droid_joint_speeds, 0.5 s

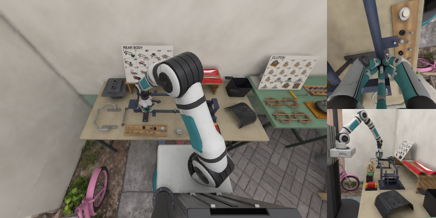R joints -36 36 104 0 41 -79, 490 316 170, 0 0 -100, -43 90 0, 17, tips 0 -17 147, 17 -6 147, 10 13 146, -9 13 146, -16 -5 146. Torso joints 713. Base. Head 0 57. Camera 12 189 906, 54 0 -84, 0 -100 0

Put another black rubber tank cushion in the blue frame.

[0.00, 0.00, 0.00, 0.00, 0.00, 0.00, 0.86, 0.000, -0.026, 0.012, 0.034, -0.010, 0.016, 0.019, 0.025, 0.015, -0.019, 0.022, 0.014, -0.031, -0.005, 0.016, 0.000, 0.000, 0.000, 0.000, 0.00, 0.00]
